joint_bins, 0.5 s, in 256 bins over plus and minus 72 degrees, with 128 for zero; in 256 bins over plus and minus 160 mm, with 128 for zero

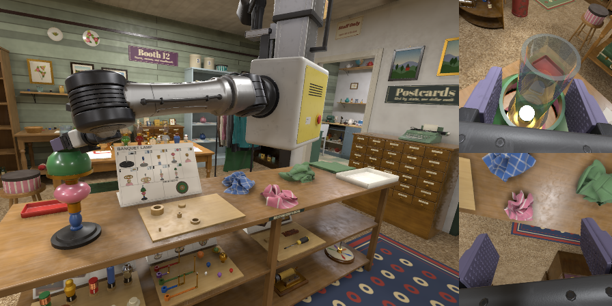R joints 164 76 -135 115 116 -109 37, 351 -434 587, 0 0 -100, 0 -100 0, 94. L joints 68 80 -86 112 3 -51 -86, 557 516 352, 88 34 -34, 36 -93 0, 71. Torso joints 500. Base. Camera -319 811 524, 56 -80 -23, -81 -58 6

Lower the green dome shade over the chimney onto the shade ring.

128 128 128 128 128 128 128 255 127 128 128 128 127 129 129 232 128 128 128 128
